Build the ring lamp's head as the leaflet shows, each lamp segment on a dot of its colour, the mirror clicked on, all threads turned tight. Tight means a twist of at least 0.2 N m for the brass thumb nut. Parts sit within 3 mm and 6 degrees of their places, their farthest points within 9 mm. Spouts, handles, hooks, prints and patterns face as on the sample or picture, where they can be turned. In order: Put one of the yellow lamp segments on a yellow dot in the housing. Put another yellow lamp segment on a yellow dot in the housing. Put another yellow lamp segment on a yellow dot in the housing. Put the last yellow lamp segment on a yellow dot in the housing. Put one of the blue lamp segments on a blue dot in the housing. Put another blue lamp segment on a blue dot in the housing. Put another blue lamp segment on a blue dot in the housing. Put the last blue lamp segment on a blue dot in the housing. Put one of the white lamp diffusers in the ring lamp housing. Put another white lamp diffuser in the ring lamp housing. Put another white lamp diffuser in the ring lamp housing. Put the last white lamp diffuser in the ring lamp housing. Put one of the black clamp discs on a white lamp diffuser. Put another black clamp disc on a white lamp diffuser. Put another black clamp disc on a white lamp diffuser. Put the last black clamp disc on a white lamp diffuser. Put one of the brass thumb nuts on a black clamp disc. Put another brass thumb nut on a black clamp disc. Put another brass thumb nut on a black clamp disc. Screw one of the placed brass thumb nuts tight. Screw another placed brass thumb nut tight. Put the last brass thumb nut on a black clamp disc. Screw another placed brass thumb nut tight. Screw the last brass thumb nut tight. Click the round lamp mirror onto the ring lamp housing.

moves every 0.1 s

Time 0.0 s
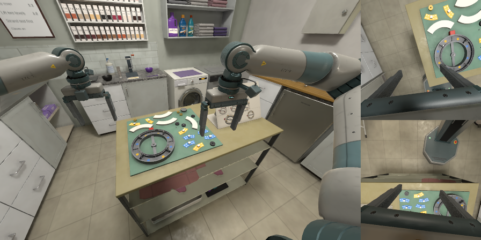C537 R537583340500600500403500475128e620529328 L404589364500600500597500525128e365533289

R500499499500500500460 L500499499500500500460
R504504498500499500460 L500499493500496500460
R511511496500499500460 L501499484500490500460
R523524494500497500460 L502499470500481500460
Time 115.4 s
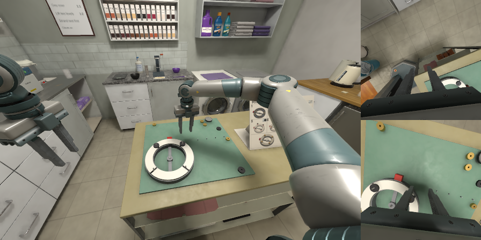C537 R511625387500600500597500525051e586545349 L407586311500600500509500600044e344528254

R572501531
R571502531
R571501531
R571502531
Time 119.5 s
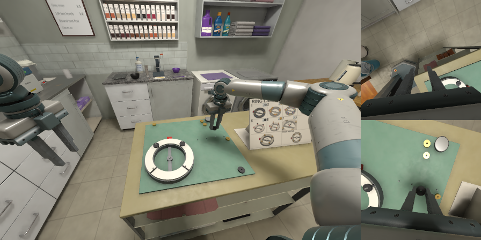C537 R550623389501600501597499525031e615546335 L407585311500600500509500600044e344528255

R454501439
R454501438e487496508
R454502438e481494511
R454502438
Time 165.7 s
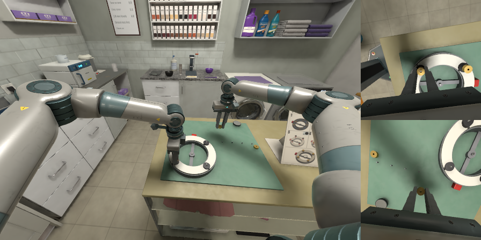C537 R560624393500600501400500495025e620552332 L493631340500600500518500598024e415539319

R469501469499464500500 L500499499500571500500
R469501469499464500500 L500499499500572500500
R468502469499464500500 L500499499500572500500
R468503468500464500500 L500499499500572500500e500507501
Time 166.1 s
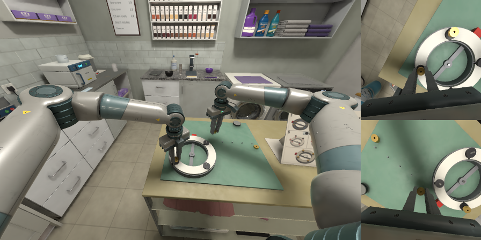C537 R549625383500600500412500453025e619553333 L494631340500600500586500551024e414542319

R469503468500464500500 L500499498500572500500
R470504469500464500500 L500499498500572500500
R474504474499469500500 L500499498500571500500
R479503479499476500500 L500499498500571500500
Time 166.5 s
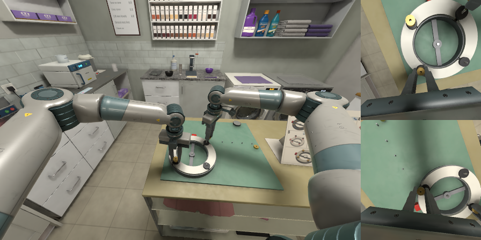C537 R540627374501600500437501422025e616554335 L494631340500600500595500469024e413545319

R487501486500485501500 L500499498500571500500e501506501
L500499498500570500500
L500499499500553500500
L500499499500530500500
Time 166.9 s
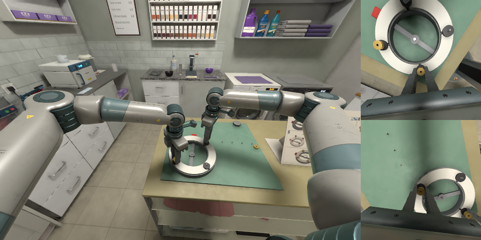C537 R537627371499600500445500416025e615554336 L494632340500600500549500413024e413547319

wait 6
R500499499
hold
hold
R500501499
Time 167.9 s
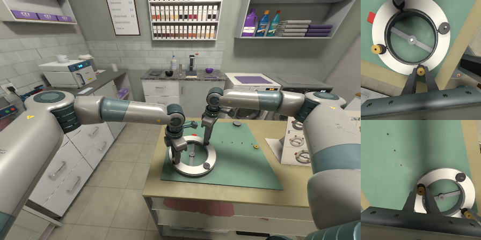C537 R538627371500600500445500417025e615554336 L494632340500600500545500411024e413547320

R500502500
R500503500
R499503499
R499503499
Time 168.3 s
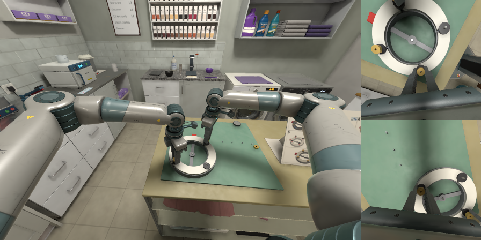C537 R538629372500600500445500417025e615555336 L494632340500600500545500411024e413547320

R499503498
hold
hold
hold
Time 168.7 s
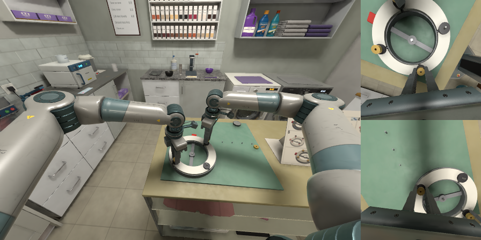C537 R538630371500600500445500417025e615556336 L494632340500600500545500411024e413547320

hold
R500501499e496497502 L500499499500476500513
R500502499e497500502 L500499499500453500500
R499503499e497501502 L499499499500435500500
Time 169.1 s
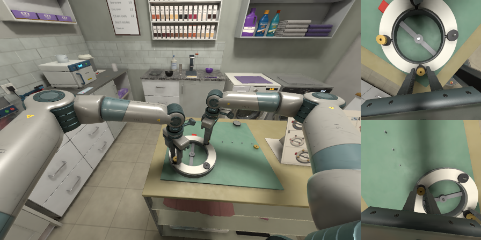C537 R538631371500600500445500417025e615555336 L494632340500600500571500430037e413547319

R499503499500502500500 L499499498501430500500
R499503499500519500500 L499500498500429500500
R499501499500542500500 L499500498500428500500e501494499
R499501499500560500500e498500501 L499499499500428500500
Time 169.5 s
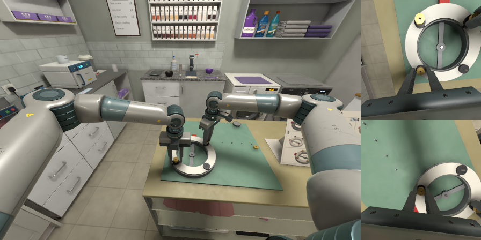C537 R538632372500600500423500436025e615556336 L494632341500600500600500507037e414545320

R499500499500568500500 L499499499500428500500
R499500499500571500500 L499498499500429500500
R499500499500572500500 L499499499500429500500
R499500499500572500500 L499499499500429500500
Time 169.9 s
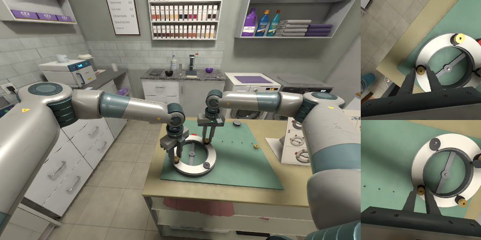C537 R537630372500600500401500513025e614555336 L494631340500600500560500580037e415541319

R499500499500572500500e498501502 L500499499500428500500e503492500
R499500499500572500500 L500499499501428500500
R499500499500572500500 L500499499501428500500
R499500499500571500500e499502501 L499500499501429500500
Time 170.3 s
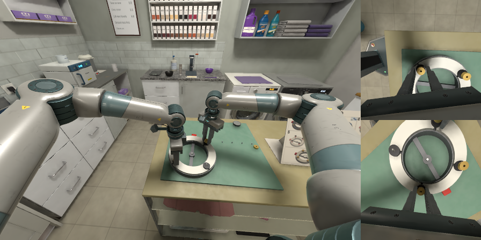C537 R537631372500600500445500584025e614556336 L494632340500600500479500598037e416539319

R499500499500571500500 L499499499500429499500
R499500499500571500500e498499501 L499499499500429499500e505490499
R500500499500571500500 L499499499500428500500
R500500499500571500500 L499499499500428500500
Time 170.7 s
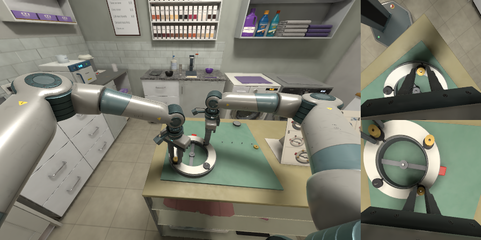C537 R537631372500600500526500597025e614556336 L494632340500600500413500549037e417535319

R500500499500571500500 L500499499500428500500
R500500499500571500500e499502501 L499499499500429500500
R500500499500571500500 L500499498500429500500
R500500499500571500500e499499501 L499499499500429500500e510486498
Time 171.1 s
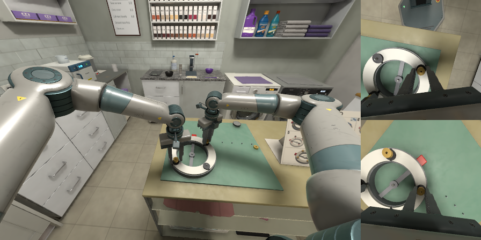C537 R538632372500600500590500544025e614557336 L494632340500600500406500466037e419531318

R500500499500571500500 L499499499500428500500
R500500499500571500500 L499499499500428500500
R499499499500571500500 L500498499500428500500
R499499499500571500500e499501501 L500499499500430500500
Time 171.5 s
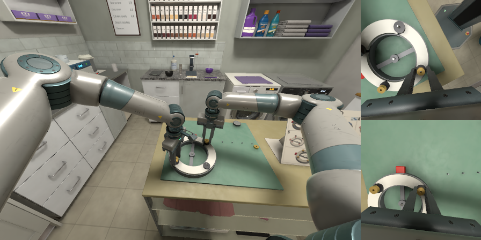C537 R538631372500600500593500462025e614556336 L494632340500600500464500407037e422525317

R499499499500571500500 L499499499500446500500
R499499499500571500500 L499499499500469500500
R499499499500572500500e499500501 Le502501500
R499499499500572500500
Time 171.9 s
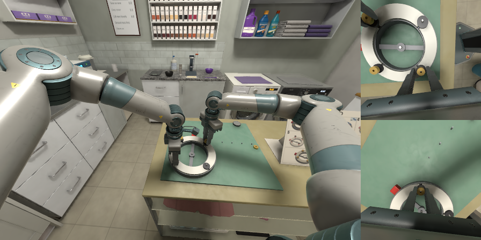C537 R537632372500600500533500405025e614557336 L494632341500600500501500400037e424522316

R499499499500559500500
R499499499500536500500 L499499499500500500500
R499499499500503500512 L499499498500513500463
R499499499500469500500 L499500498500535500500
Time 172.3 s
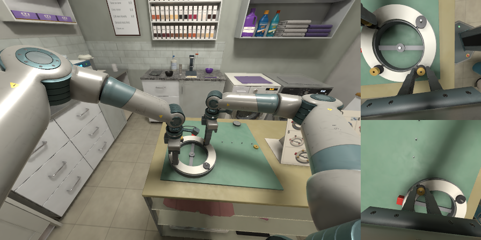C537 R537631372500600500499500400037e614557336 L494632340500600500493500400026e424522316

R499499499500445500500e498498501 L499500498500556500500e494512503
R499499499500433500500 L499500499500567500500
R500498499501429500500 L499500499500571500500
R500499498500428500500 L499500499500571500500
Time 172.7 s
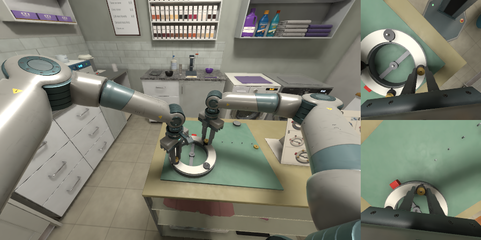C537 R537631372500600500569500428037e614556336 L494631340500600500425500434025e421526317

R500499498500428500500e499500501 L499500499500571500500e494514503
R499499499500428500500 L500499499500571500500e493520504
R499499499500429500500 L500499499500572500500
R499499499500429500500 L500499499500572500500
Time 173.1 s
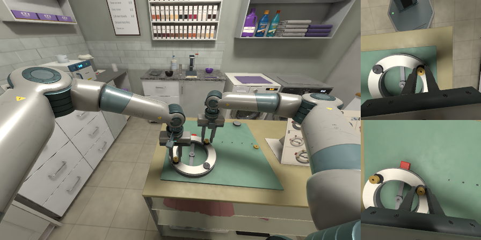C537 R538631372500600500600500505037e614556336 L494631340500600500401500513025e419531318

R499499499500429500500e500500500 L500500499500572499500
R500499499500428501500 L500499499500571499500
R500499499500428501500 L500499499500572500500e497513502
R500499499500428500500 L500499499500572500500
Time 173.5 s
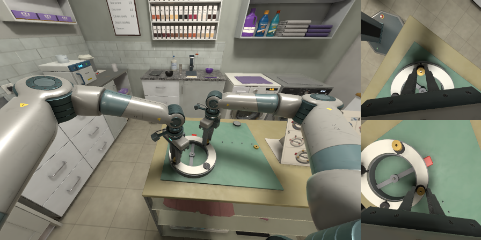C537 R538632372500600500562500579037e615556336 L494632340499600500445500583025e416536319

R499499499500429500500e498500501 L500499499500572500500
R499498498500429500500 L501499499500571499500
R499498498500429500500 L501499499500571499500e497510501
R500499498500428500500 L501499499500571500500
